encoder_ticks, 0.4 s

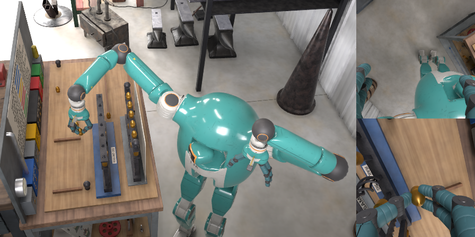R joints 89 130 -83 111 -72 84 -109, 262 -567 1049, 2 -4 -100, 33 -94 4, 8, tips 0 -12 143, 12 12 145, -12 14 146. L joints 132 80 -65 112 -42 113 -15, 276 208 1276, 0 0 -100, 0 -100 0, 126, tips 0 75 145, 12 -74 147, -12 -74 147. Torso joints 473. Base. Camera 1161 296 2446, -62 -27 -73, -45 89 6
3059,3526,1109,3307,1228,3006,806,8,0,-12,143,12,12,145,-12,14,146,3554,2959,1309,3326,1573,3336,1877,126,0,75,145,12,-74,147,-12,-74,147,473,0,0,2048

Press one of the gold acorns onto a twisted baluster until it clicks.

3117,3453,1267,3229,1255,3195,674,0,0,24,116,12,-20,126,-12,-20,126,3554,2959,1308,3326,1573,3336,1877,126,0,75,145,12,-74,147,-12,-74,147,473,0,0,2048
